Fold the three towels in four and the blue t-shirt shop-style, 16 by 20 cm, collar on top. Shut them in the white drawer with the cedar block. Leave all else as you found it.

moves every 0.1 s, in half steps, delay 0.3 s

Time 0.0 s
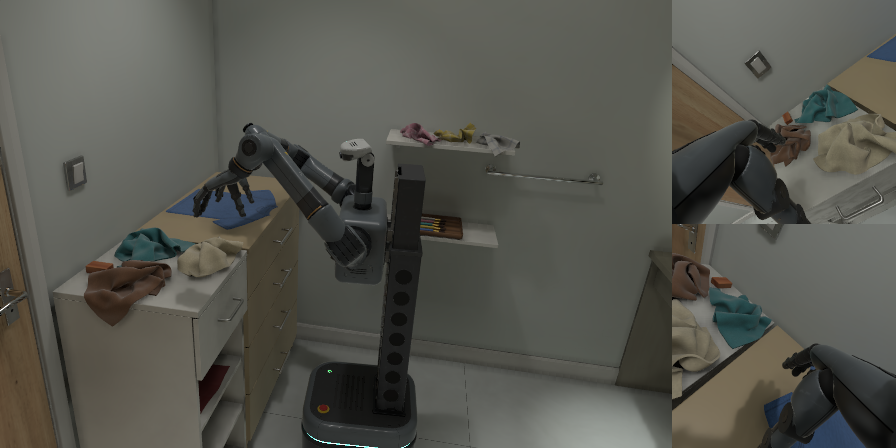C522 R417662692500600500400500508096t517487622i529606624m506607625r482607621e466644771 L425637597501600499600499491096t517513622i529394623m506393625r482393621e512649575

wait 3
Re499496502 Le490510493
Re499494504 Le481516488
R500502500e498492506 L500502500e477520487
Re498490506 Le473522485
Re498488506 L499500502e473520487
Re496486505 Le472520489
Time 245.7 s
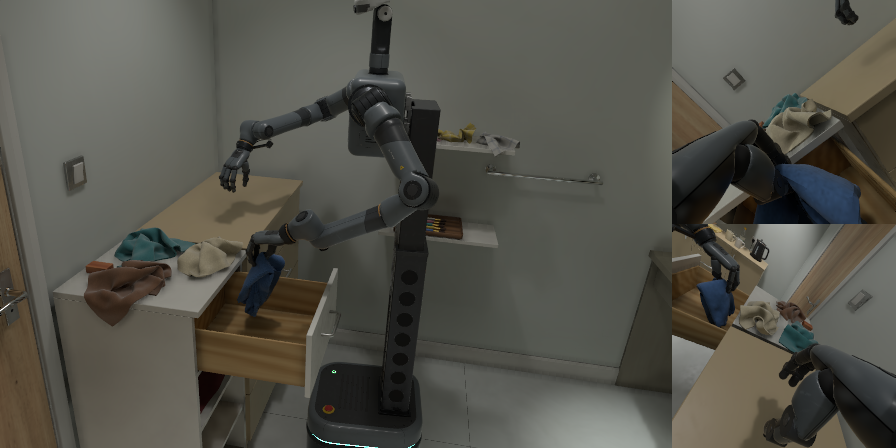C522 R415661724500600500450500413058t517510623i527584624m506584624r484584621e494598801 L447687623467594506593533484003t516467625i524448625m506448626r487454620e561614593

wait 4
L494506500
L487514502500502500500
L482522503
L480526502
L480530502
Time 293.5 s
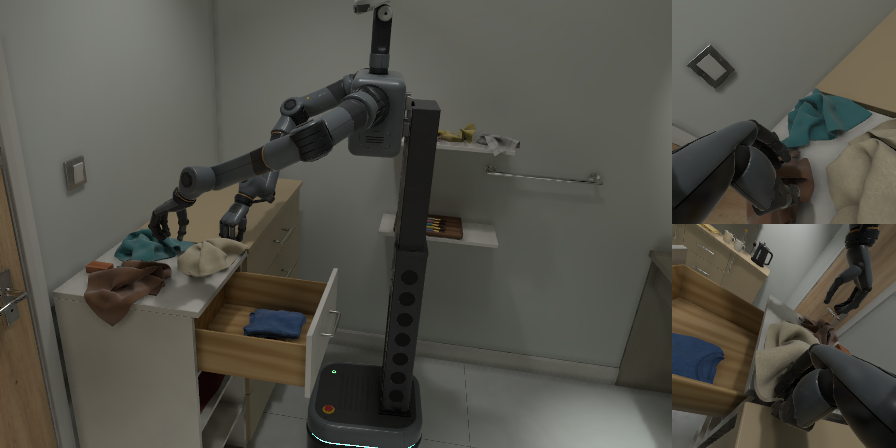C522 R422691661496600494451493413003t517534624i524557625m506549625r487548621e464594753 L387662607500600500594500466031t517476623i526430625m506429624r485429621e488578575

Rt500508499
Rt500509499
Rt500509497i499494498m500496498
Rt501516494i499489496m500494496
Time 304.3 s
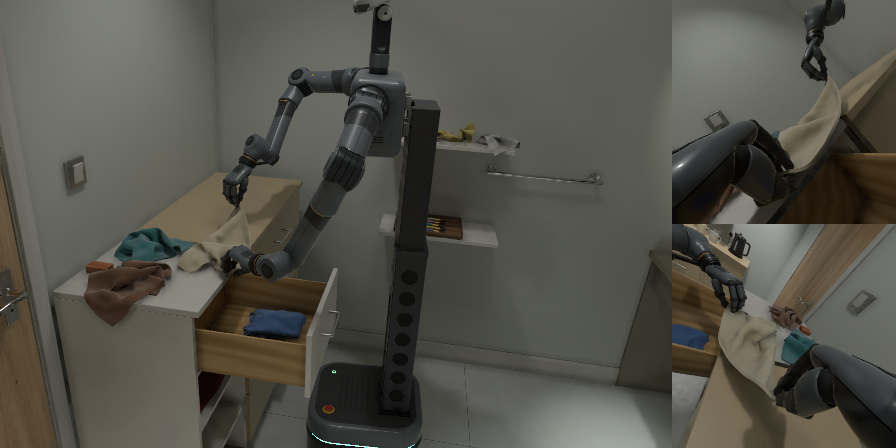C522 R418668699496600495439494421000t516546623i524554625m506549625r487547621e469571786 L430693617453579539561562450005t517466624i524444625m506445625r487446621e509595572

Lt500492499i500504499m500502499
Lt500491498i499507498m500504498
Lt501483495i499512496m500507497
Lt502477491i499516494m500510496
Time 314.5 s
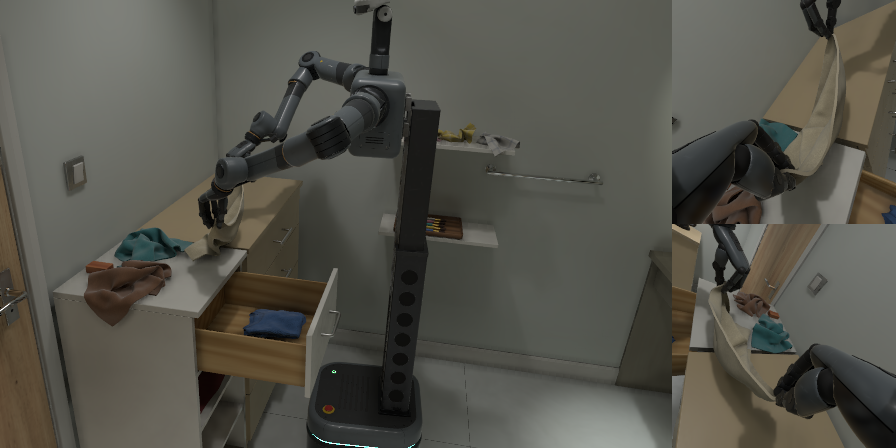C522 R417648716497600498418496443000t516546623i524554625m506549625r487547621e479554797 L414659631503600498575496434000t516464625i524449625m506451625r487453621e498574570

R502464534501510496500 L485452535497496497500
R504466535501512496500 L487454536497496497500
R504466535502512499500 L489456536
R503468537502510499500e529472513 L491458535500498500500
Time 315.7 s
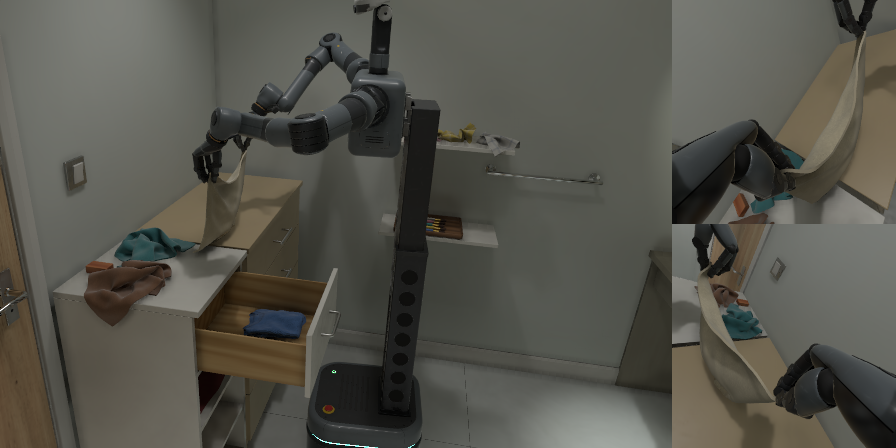C522 R419626740500600500407499463000t516546623i524554625m506549625r487547621e499537807 L406630654505600497580494440000t516464625i524449625m506451625r487453621e485574576

R506472548502508499500 L499466546503498503500
R505476544502508499500 L502470542501498502500
R503478539500506500500 L503474537501498502500
R503484530500504500500 L502480528501498502500
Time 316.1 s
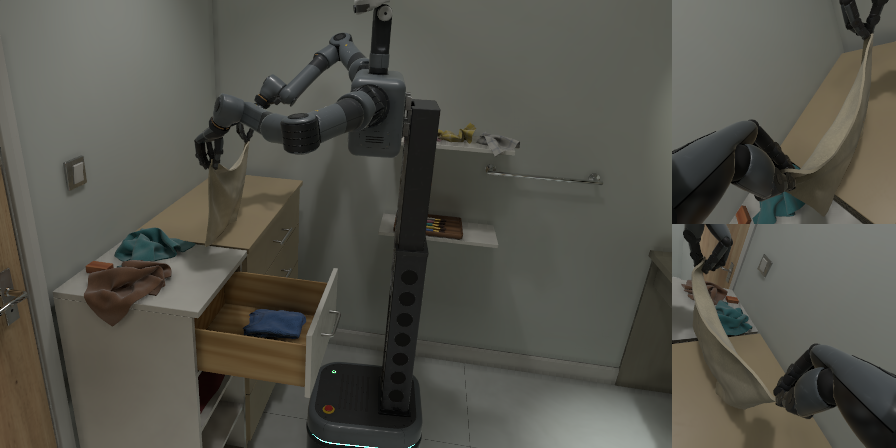C522 R420621749499600499405499468000t516546623i524554625m506549625r487547621e508537812 L406623663503600498581496441000t516464625i524449625m506451625r487453621e480575580

R502488520500504500500 L500486519
R501494509 L501494509
hold
hold
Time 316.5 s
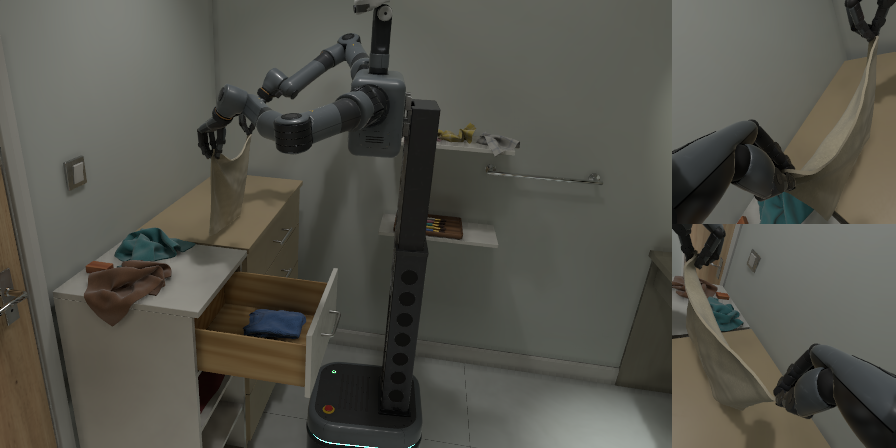C522 R421615759500600500404500473000t516546623i524554625m506549625r487547621e516537814 L406616673501600500582499443000t516464625i524449625m506450625r487453621e475576584

hold
hold
hold
hold
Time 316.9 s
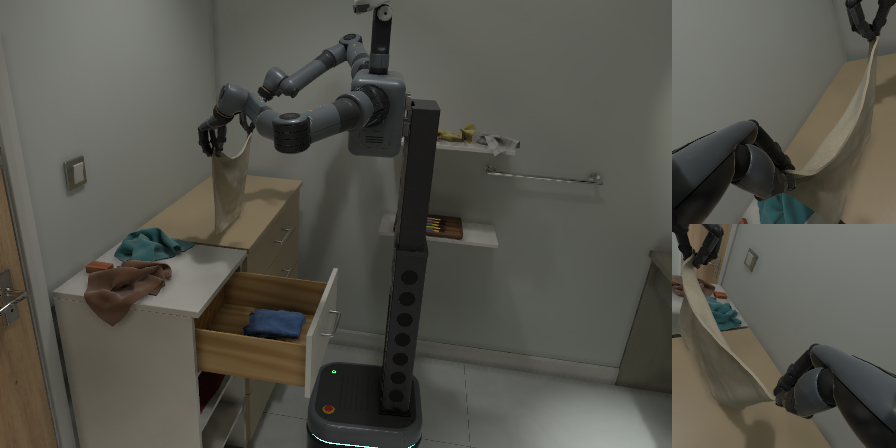C522 R421615760500600500403500474000t517546623i524554625m506549625r487547621e517538814 L406615674501600500582499443000t516464625i524449625m506450625r487453621e474576584

hold
hold
hold
hold
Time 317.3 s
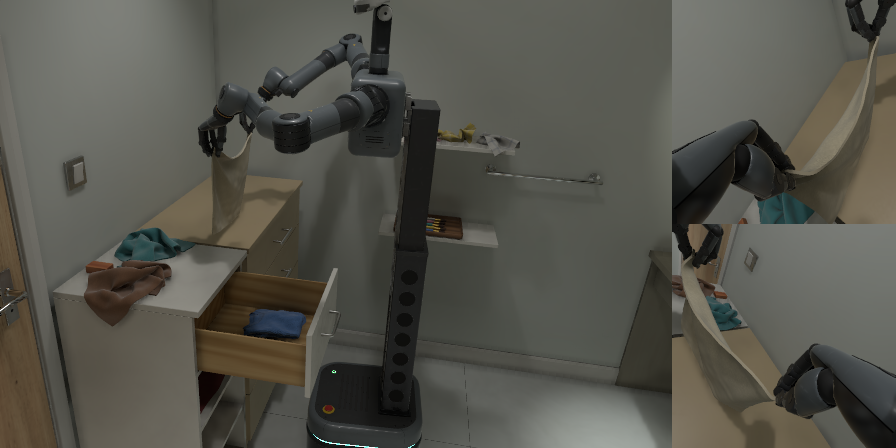C522 R421615760500600500403500474000t517546623i524554625m506549625r487547621e517538814 L406615674501600500582499443000t516464625i524449625m506450625r487453621e474576584

hold
hold
hold
hold
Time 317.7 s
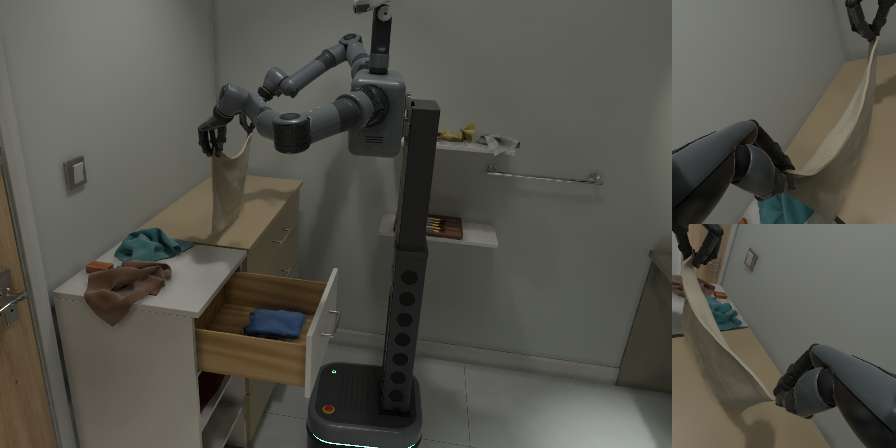C522 R421615760500600500403500474000t517546623i524554625m506549625r487547621e517538814 L406615674501600500582499443000t516464625i524449625m506450625r487453621e474576584

hold
hold
hold
hold
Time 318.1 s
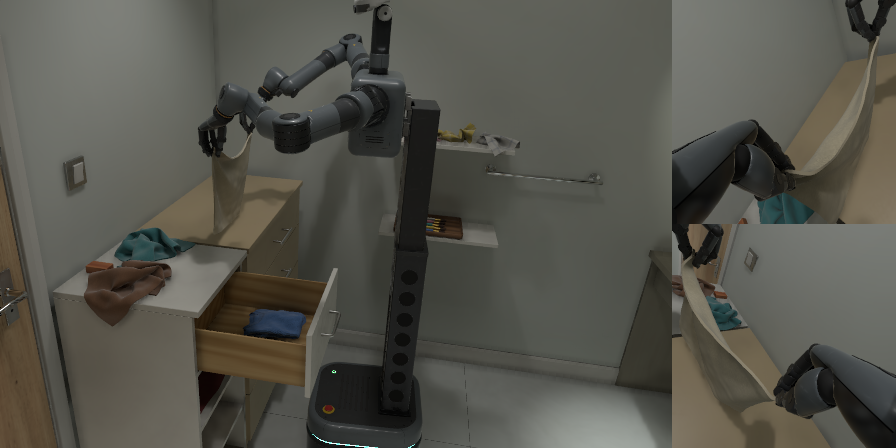C522 R421615760500600500403500474000t517546623i524554625m506549625r487547621e517538814 L406615674501600500582499443000t516464625i524449625m506450625r487453621e474576584

hold
hold
hold
hold
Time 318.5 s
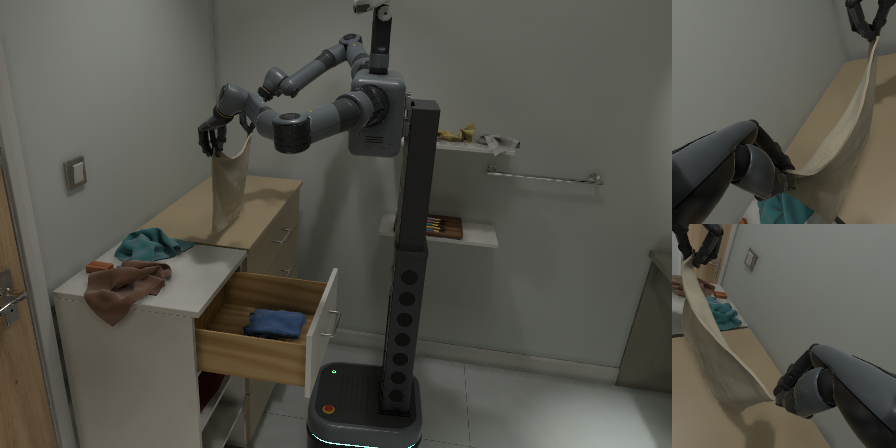C522 R421615760500600500403500474000t517546623i524554625m506549625r487547621e517538814 L406615674501600500582499443000t516464625i524449625m506450625r487453621e474576584

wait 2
R508496509501502498500 L505496504500498500500
R516494517 L515492507499496498500
R525492522501504496500 L525490508497496497500
R532494525502506494500 L533490508497496497500
R540496514502506492500 L539494504497496497500
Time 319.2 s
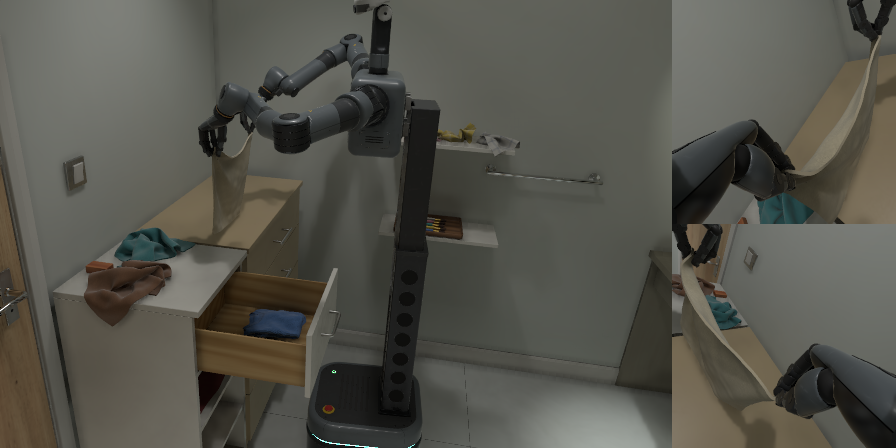C522 R421615761500600500403500475000t517546623i524554625m506549625r487547621e518538814 L406615674501600500582499443000t516464625i524449625m506450625r487453621e474576584

R543502503502504492500 L542500498497496495500
R542508494502502492500 L542510494495496494500
R536516492 L536516492495498494500
R511522497 L511522497499500498500
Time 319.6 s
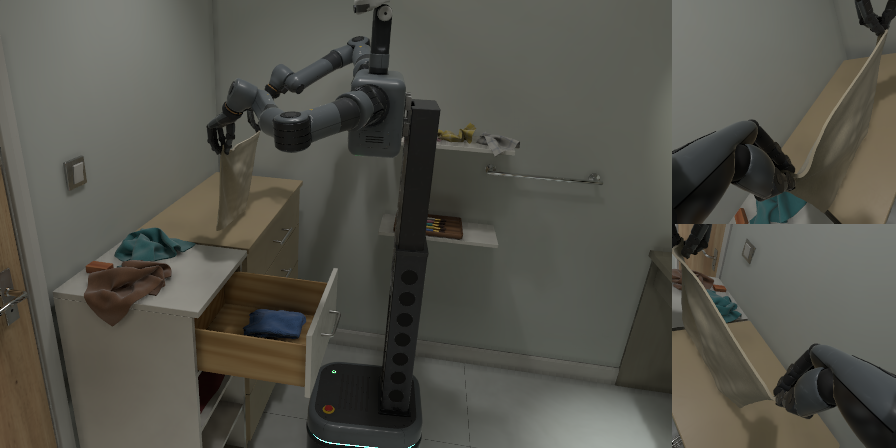C522 R429613765505600501402505479000t517546623i524554625m506549625r487547621e525540816 L414614676504600498584496446000t516464625i524449625m506450625r487453621e475575584

R484528504 L484526504502500501500
R464532508499500502500 L464532508503500503500e490516512
R455534509499500504500 L456534507e488514513
R457534510499500504500 L456534505501500502500
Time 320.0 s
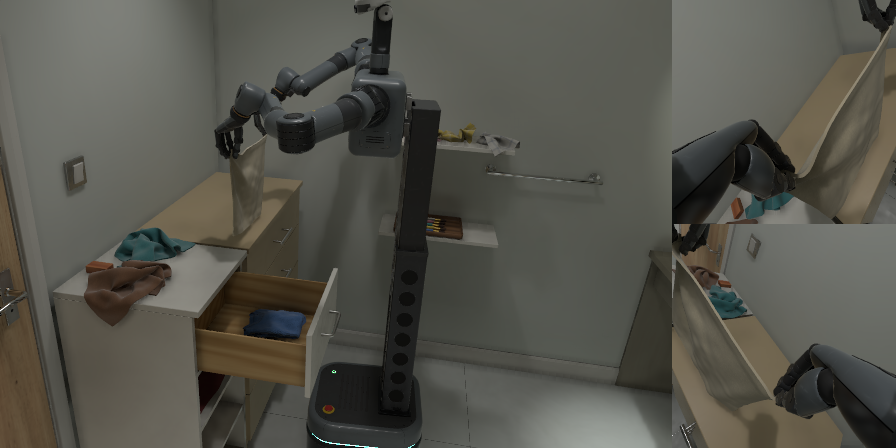C522 R435617764507600502402507479000t517546623i524554625m506549625r487547621e529541817 L419617674506600496585493448000t516464625i524449625m506450625r487453621e477575582

R464530508499500504500 L463532505501500504500
R467528506499500504500 L467530505503500505500
R469528507499500504500 L467528505
R467530506499500504500 L467530506501500502500
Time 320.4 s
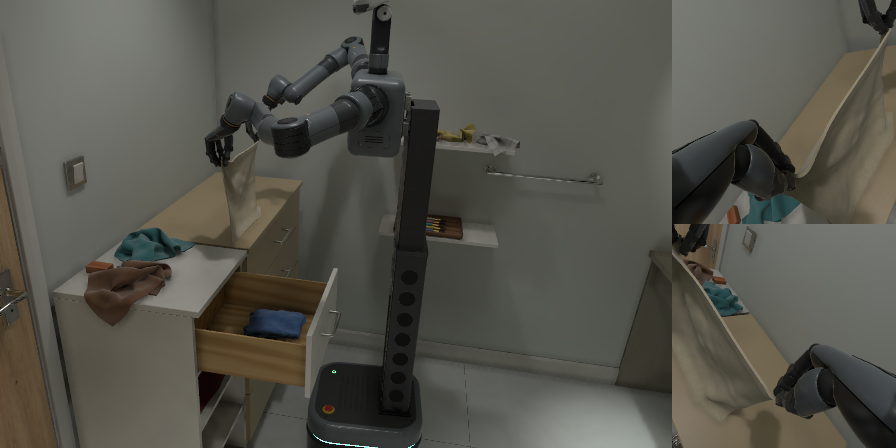C522 R425625766505600501402506479000t517546623i524554625m506549625r487547621e520540815 L410625676504600498585495448000t516464625i524449625m506450625r487453621e474579585

R464532508499500504500 L464530508501500502500
R464532508501500504500 L462532507501500502500
R464530508501500504500 L463530505501500504500
R465528506499500504500 L465528506503500505500
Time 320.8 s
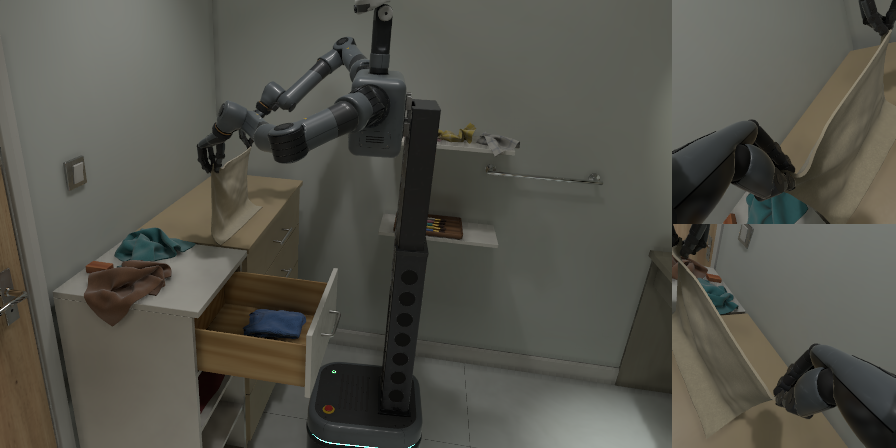C522 R418631767503600501402503479000t517546623i524554625m506549625r487547621e511541814 L402631677502600499585498447000t516464625i524449625m506450625r487453621e472584589

R465526506499502504500 L467528505
R464526508 L465528506501500502500
R462526507499500504500 L462526507
R462526509 L460526507501500502500
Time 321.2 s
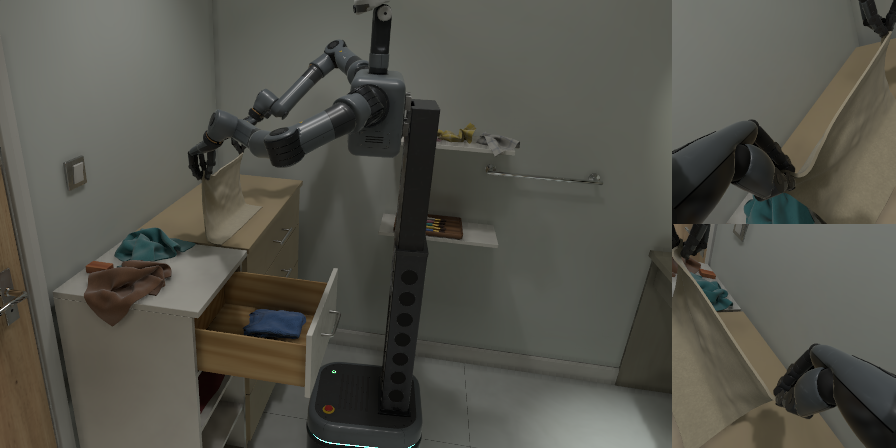C522 R410638769501600500402501479000t517546623i524554625m506549625r487547621e503544812 L394638679500600500585500447000t516464625i524449625m506450625r487453621e469588593

R462528509 L460526507
R462526507501500502500 L462526507501500502500
R462524507501500504500 L462524507
R462524507 L463524505501500502500
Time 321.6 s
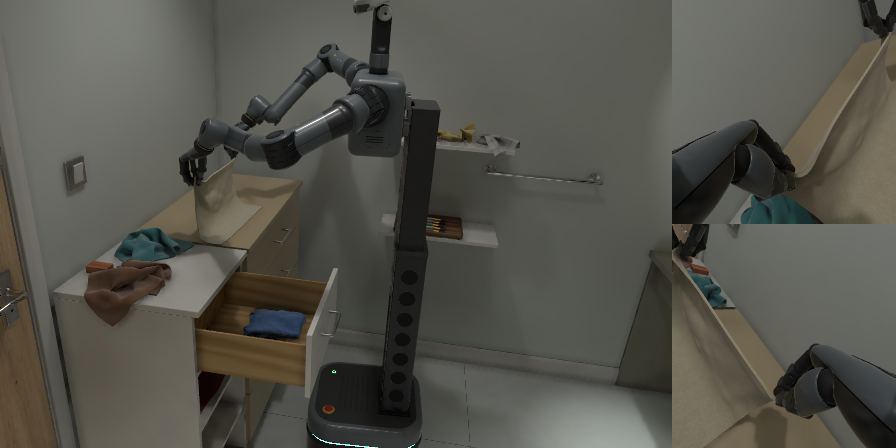C522 R401644770499600500402499479000t517546623i524554625m506549625r487547621e496548810 L386644680499600501585501447000t516464625i524449625m506450625r487453621e466591598

R462526507 L463524505501500504500
R462524509499500504500 L462526507501500504500
R462524509498500506500 L460526507503500505500e486504531
R462524509500500506500 L462526507
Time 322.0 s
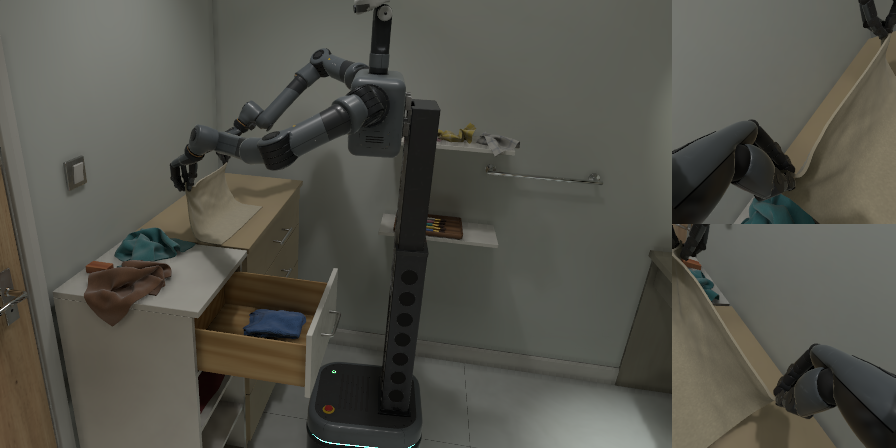C522 R393650772498600500402498479000t517546623i524554625m506549625r487547621e489553806 L377650682498600502585503447000t516464625i524449625m506450625r487453621e463593605

R462524507500500506500 L462524507503498505500
R467522506 L467520506
R471518506499502504500 L472518504503500505500
R476512503 L479514502
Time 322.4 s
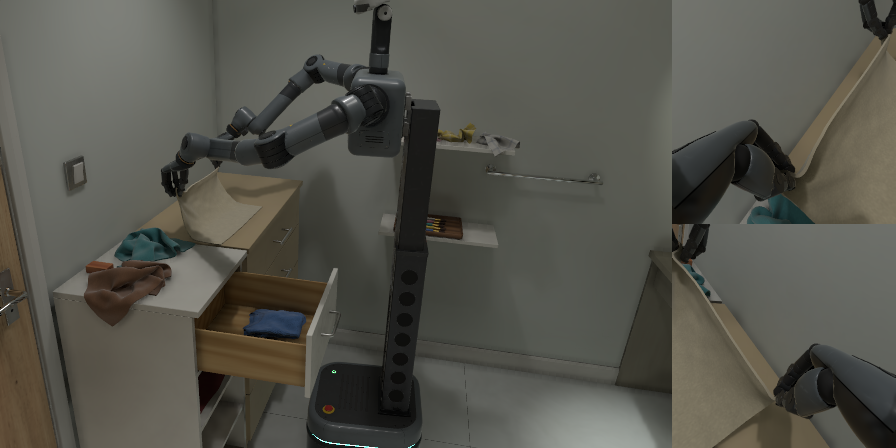C522 R384656773495600499403494478000t517546623i524554625m506549625r487547621e483559803 L368656683495600503585506447000t516464625i524449625m506450625r487453621e460594612

R484510504499500504500 L485510502
hold
hold
hold
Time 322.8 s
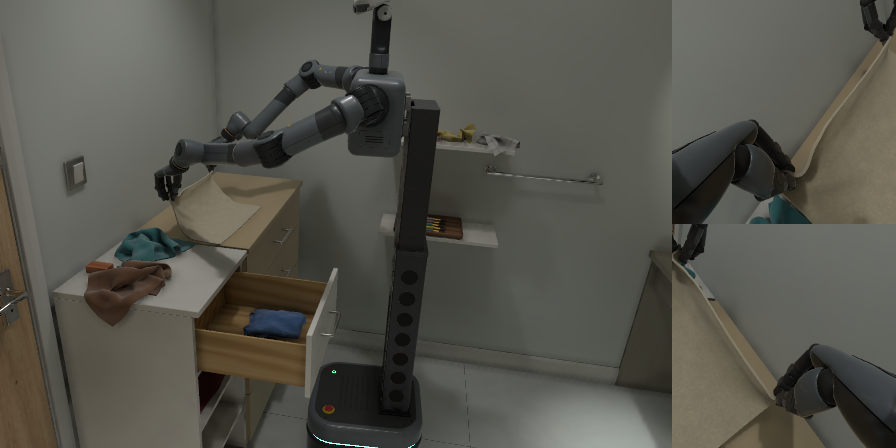C522 R379660774493600498402493479000t517546623i524554625m506548625r487547621e479564799 L363660684493600505585508447000t516464624i524449625m506450625r487453621e459596619

hold
hold
hold
hold
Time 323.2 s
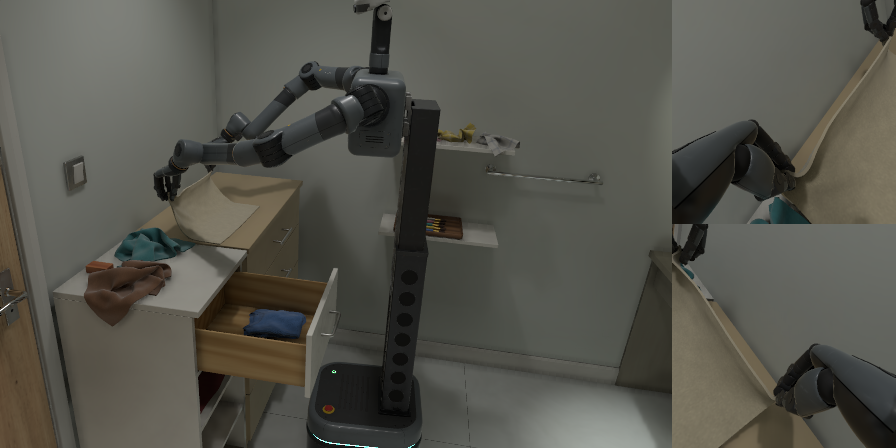C522 R378660775492600498403491479000t517546623i524554625m506548625r487547621e479566799 L362660685493600505585509447000t516464624i524449625m506450625r487453621e458596620

R507498498 L507500498
R514498496 L514498496
R523496494 L521496494501500502500
R528496492 L526496491
R532496491501500502500 L530498490
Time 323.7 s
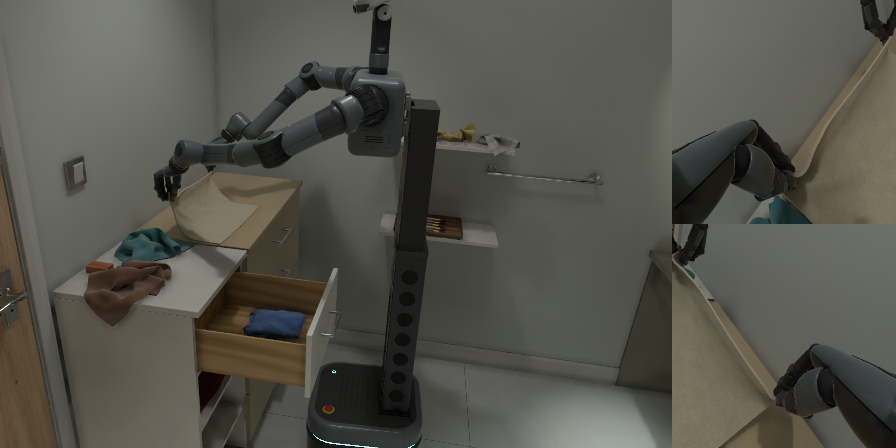C522 R378660774492600498403491479000t517546623i524554625m506548625r487547621e479566799 L363660684493600505585509447000t516464624i524449625m506450625r487453621e458596619

R533498489e525506522 L532498491
R534498492 L532498491
R534498492 L531500489500500500500e516500469
R533500489 L529500488
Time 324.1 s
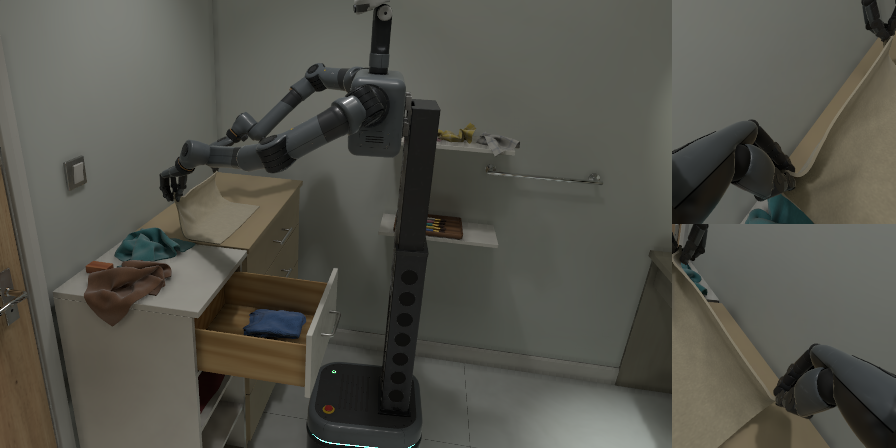C522 R383659773491600498403491479000t517546623i524554625m506548625r487547621e485567804 L367659683491599505585510448000t516464624i524449625m506450625r487453621e461598613

R533502489499500502500 L531502489502500501500
R535504490499500504500 L530502490503500503500
R535504490498500506500 L532504491503500505500
R534506492498500506500 L532506491503500505500
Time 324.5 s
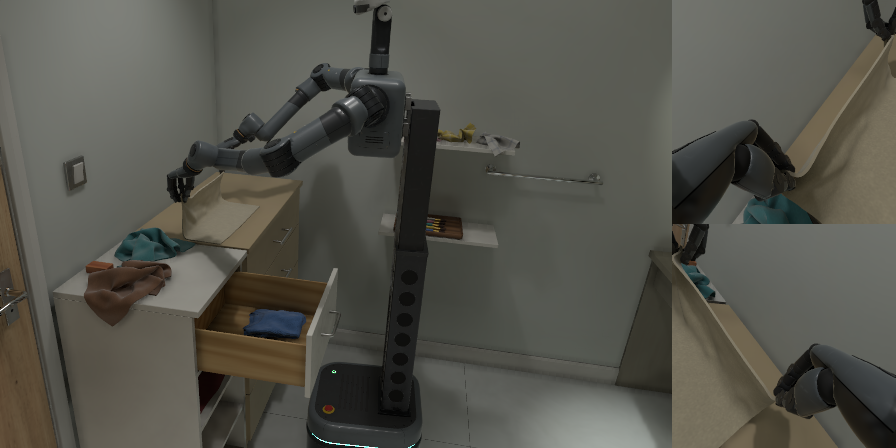C522 R391659771490599499403490479000t517546623i524554625m506548625r487547621e490568808 L374659681491599505584510448000t516464624i524449625m506450625r487453621e465599606

R534508492498500506500 L531508489503500505500
R533512489498500506500 L531512489503500505500
R532514491498500506500 L530514490503500505500
R532514491498498506500 L528514490505500506500
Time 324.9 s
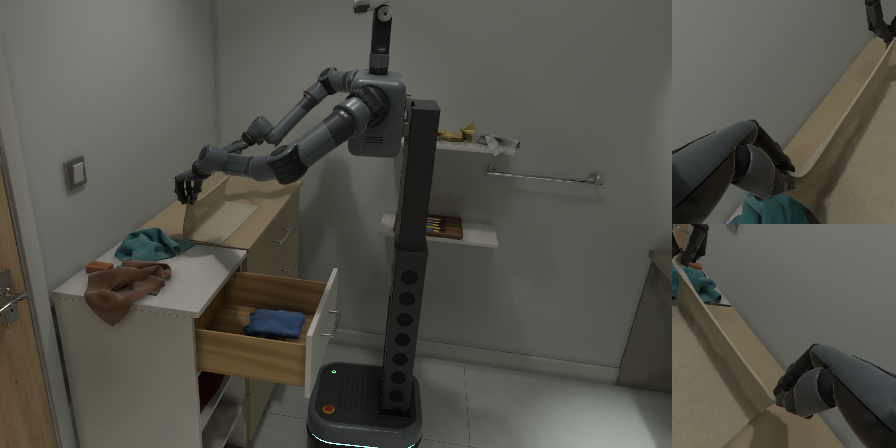C522 R399660768486599498403485479000t517546623i524554625m506548625r487547621e497572812 L382660678487599508584515448000t516464624i524449625m506450625r487453621e471601600

R532514491498498506500 L528514490505500506500
R532516491498500506500 L528516490503500505500
R530518492498500508500 L528516492505500506500
R530520492497500510500 L526520491506500508500
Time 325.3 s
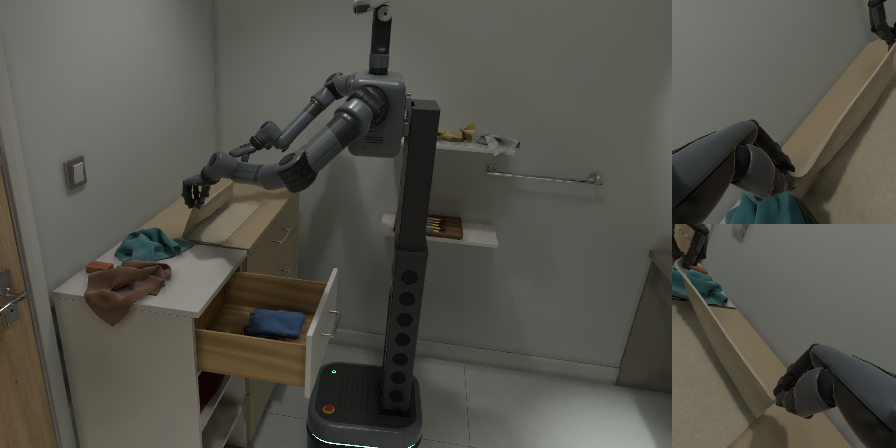C522 R405662766482598497404481479000t516546623i524554625m506548625r487547621e504577815 L387663676484598510584519448000t516463624i524449625m506450625r487453621e477605596

R528522492499500510500 L526522491506500508500
R528522490499500510500 L526522491504500507500
R526524489497500510500e532534497 L524524491504500507500
R525526493497500510500 L521526492506500508500
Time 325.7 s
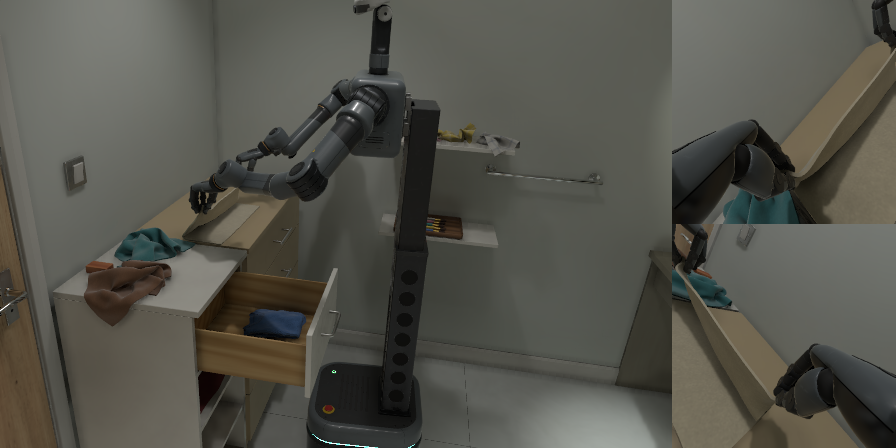C522 R411666765476597495405476480000t516546623i524554625m506548625r487547621e512583816 L393666675479597513582525449000t516463624i524449625m506450625r487453621e485610593

R523528494497500510500 L521530492505500510500
R521530494497498510500 L521530494505500510500
R519528493496498511500 L518528495507500511500
R518530495496500511500 L516530495507500511500
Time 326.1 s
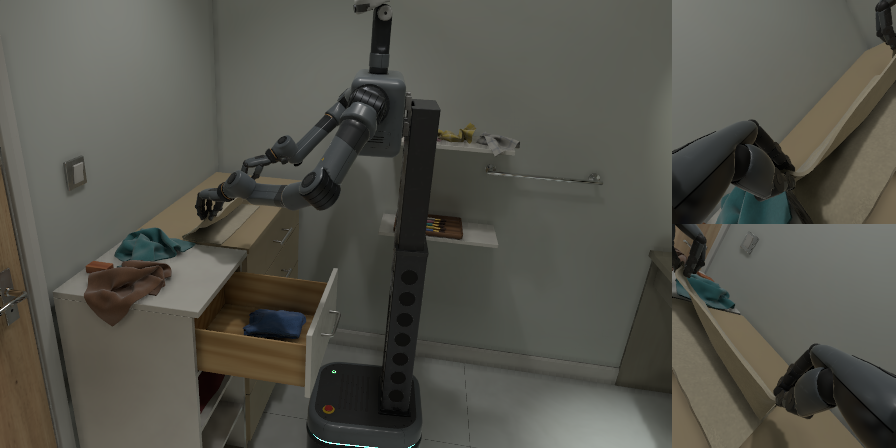C522 R417672763468595494408467480000t516546623i524554625m506548625r487547621e519591816 L399672673472595517580533450000t516463624i524448625m506450625r487453621e494616592

R518532497498500512500e554566468 L516532495507500511500
R514530496498500512500e555570458 L514532496505500510500
R511530497496500511500e553566451 L511532497505500510500
R510530501498500508500e531540466 L509528499506500508500
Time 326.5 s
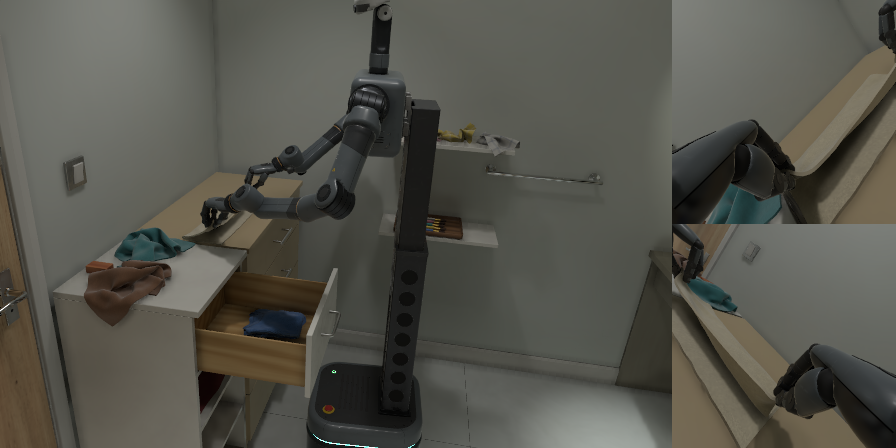C522 R421678761460591492411459480000t516546623i524554625m506548625r487547621e529603812 L403678672465591522577541452000t516463624i524448625m506450625r487453621e504624596

R511532504500500506500e505510491 L509526499505500506500
R506522500500500506500e489492507 L507522498503500505500
R502516499499500504500e484488510 L504518499
R502508499e489492507 L502510501501498502500
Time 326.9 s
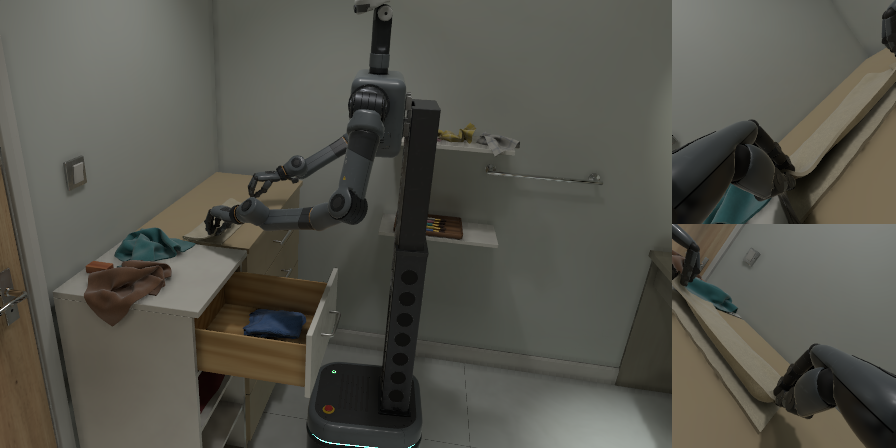C522 R423684761454588490414453481000t516546623i524554625m506548625r487547621e539616803 L405684671460588525575547453000t516463624i524448625m506450625r487453621e514631603

Re496496505 L500502500
L501500498500500500500
R500498500
hold
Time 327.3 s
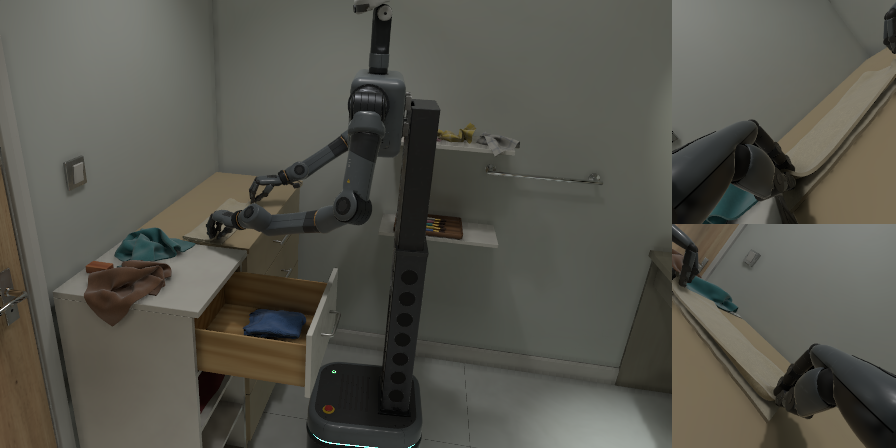C522 R424688761451587490415450482000t516546623i524554625m506548625r487547621e536614805 L406688671457586526574550455000t516463624i524448625m506450625r487453621e518634608

hold
R502502501
R502502499 L502500499
R502500499 L504500499
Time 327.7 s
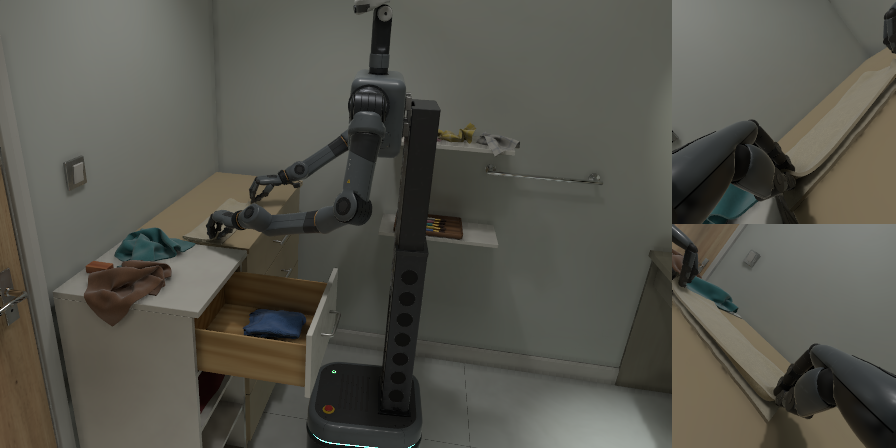C522 R424687761451587490415450482000t516546623i524554625m506548625r487547621e536614805 L406688671457586526574550455000t516463624i524448625m506450625r487453621e518634608

R502500499 L504500499
R505502497 L504500499
hold
R502502499498498501500 L502500499
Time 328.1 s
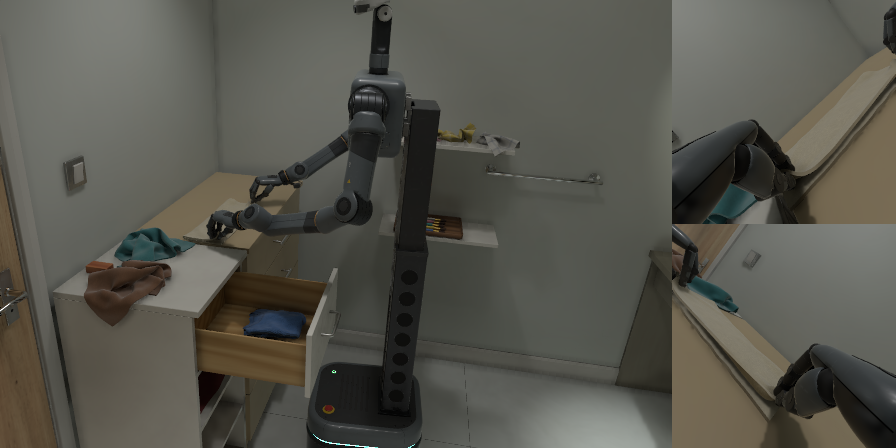C522 R425688761451587490415450482000t516546623i524554625m506548625r487547621e536614805 L406688671457586526574550454000t516463624i524448625m506450625r487453621e518634608

R502500499 L504500499
R502500501500500500500
hold
hold
